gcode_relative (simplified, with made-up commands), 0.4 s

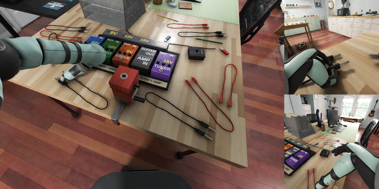R 441 -373 270, 17 62 -76, 96 -27 0, 81, tips 13 -10 103, 18 89 104, 3 90 105. L 598 329 5, 38 52 -77, 81 -59 0, 3, tips 15 -29 89, 15 -51 90, 5 -37 53. Base. Head -1 44. Camera 192 -3 473, 54 -2 -84, -2 -100 0

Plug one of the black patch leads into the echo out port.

T2 G91 G1 X-0.6 Y0.4 Z58.9 A0.0 B0.0 C0.0 S0.5
T2 M100 (index) 0.1 1.2 0.2
